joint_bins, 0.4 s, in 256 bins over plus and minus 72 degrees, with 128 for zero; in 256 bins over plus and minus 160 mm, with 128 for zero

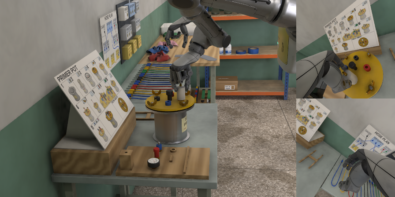R joints 71 95 -71 114 -105 52 -136, 562 -372 302, 0 0 -100, 100 1 0, 44, tips 14 20 134, 26 81 135, 7 81 136, -11 44 71. L joints 105 33 -110 133 66 -88 160, 511 43 219, 1 1 -100, -81 -58 -1, 16, tips 15 -28 134, 17 -71 135, 7 -48 68, -11 -47 60. Torso joints 810. Base. Camera 365 1463 687, 18 -92 -34, -98 -17 -6

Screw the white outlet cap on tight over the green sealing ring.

128 128 128 128 128 128 128 110 128 128 128 128 128 128 128 128 128 128 128 128 128 128 128 127 128 128 127 1 129 128 128 128 128 128 128 128 128 128 128 128 128 128 128 128
